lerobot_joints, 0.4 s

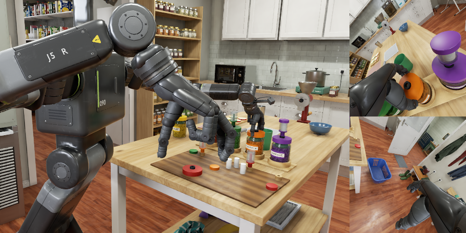R joints 71 81 -49 115 86 -77 18, 415 -365 316, 0 0 -100, 97 26 0, 91, tips 15 -6 124, 24 100 125, 6 100 125, -10 41 66, -21 39 60. L joints 61 53 -56 70 34 -85 78, 555 528 131, 1 0 -100, -39 -92 0, 73, tips 15 -5 124, 24 -93 125, 6 -93 125, -10 -41 63, -21 -40 57. Torso joints 384. Base. Camera 497 -830 480, -24 95 -21, 97 25 3
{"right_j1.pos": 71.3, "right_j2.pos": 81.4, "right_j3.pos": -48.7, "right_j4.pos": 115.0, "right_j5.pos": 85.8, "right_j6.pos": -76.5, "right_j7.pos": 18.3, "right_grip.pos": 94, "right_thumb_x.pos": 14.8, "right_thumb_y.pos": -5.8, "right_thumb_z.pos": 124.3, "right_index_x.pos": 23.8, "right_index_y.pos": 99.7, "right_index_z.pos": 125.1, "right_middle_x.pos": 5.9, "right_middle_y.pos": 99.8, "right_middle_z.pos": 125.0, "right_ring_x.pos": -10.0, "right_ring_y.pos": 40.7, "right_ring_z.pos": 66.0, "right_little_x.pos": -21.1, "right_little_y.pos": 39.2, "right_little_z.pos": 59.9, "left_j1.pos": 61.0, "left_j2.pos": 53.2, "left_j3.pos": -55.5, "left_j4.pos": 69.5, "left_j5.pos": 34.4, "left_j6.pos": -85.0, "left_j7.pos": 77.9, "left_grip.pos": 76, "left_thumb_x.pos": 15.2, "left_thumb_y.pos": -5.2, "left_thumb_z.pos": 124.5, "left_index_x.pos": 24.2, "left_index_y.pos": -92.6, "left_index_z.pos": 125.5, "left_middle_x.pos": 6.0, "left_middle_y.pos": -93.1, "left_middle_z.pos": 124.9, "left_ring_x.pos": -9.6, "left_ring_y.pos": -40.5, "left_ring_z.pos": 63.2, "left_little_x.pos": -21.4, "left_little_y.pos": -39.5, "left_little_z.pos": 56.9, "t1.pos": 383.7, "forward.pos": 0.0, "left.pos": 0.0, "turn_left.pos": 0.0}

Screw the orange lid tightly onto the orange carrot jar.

{"right_j1.pos": 71.4, "right_j2.pos": 81.1, "right_j3.pos": -48.7, "right_j4.pos": 114.9, "right_j5.pos": 85.6, "right_j6.pos": -76.8, "right_j7.pos": 18.4, "right_grip.pos": 95, "right_thumb_x.pos": 14.8, "right_thumb_y.pos": -6.1, "right_thumb_z.pos": 124.6, "right_index_x.pos": 23.8, "right_index_y.pos": 99.7, "right_index_z.pos": 125.1, "right_middle_x.pos": 6.3, "right_middle_y.pos": 100.3, "right_middle_z.pos": 125.0, "right_ring_x.pos": -10.1, "right_ring_y.pos": 40.7, "right_ring_z.pos": 65.7, "right_little_x.pos": -20.9, "right_little_y.pos": 39.2, "right_little_z.pos": 60.0, "left_j1.pos": 60.0, "left_j2.pos": 52.9, "left_j3.pos": -55.7, "left_j4.pos": 68.8, "left_j5.pos": 34.2, "left_j6.pos": -83.8, "left_j7.pos": 78.3, "left_grip.pos": 60, "left_thumb_x.pos": 19.2, "left_thumb_y.pos": -55.2, "left_thumb_z.pos": 112.5, "left_index_x.pos": 22.2, "left_index_y.pos": -65.6, "left_index_z.pos": 124.5, "left_middle_x.pos": 6.0, "left_middle_y.pos": -66.1, "left_middle_z.pos": 120.9, "left_ring_x.pos": -9.6, "left_ring_y.pos": -40.5, "left_ring_z.pos": 58.3, "left_little_x.pos": -20.6, "left_little_y.pos": -40.5, "left_little_z.pos": 53.6, "t1.pos": 383.3, "forward.pos": 0.0, "left.pos": -0.1, "turn_left.pos": 0.0}
